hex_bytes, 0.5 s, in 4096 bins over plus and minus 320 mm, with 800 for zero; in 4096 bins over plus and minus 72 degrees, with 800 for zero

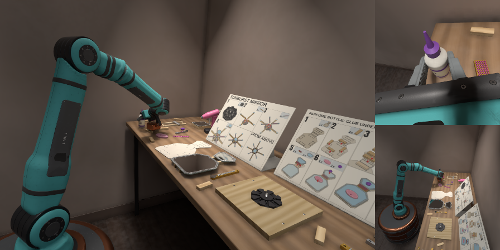R -277 345 1326, -64 50 58, 67 0 74, 39. Base. Camera 408, 1 27 96, 100 -6 0

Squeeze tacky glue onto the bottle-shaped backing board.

89D7C96B3804637828FFB800800800
